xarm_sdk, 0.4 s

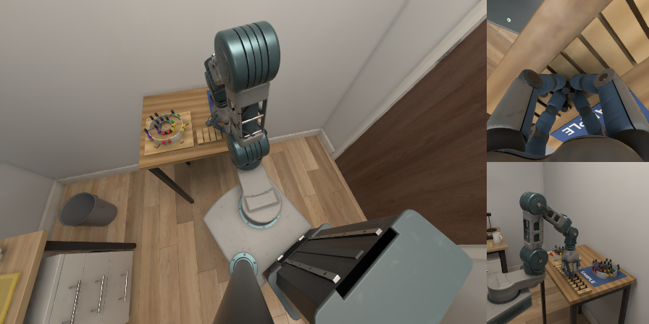R 445 -111 28, -1 -3 -100, 92 -39 0, 22, tips 0 -18 159, 18 0 158, 0 23 159, -18 0 158. Base. Camera -9 125 652, 37 -27 -89, -59 -81 0
arm.set_servo_cartesian([444.6, -110.7, 28.0, 179.9, 2.0, 67.0])
arm.set_gripper_position(114)
arm.move_thumb(0.0, -17.7, 158.6)
arm.move_index(17.9, 0.0, 157.6)
arm.move_middle(0.0, 22.8, 158.6)
arm.move_ring(-18.1, 0.0, 157.7)
base.move(0.0, 0.0, 0.0)

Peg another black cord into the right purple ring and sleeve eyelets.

arm.set_gripper_position(116)
arm.move_thumb(0.0, -18.5, 157.2)
arm.move_index(10.0, 0.0, 157.7)
arm.move_middle(0.0, 22.4, 156.9)
arm.move_ring(-9.2, 0.0, 157.7)
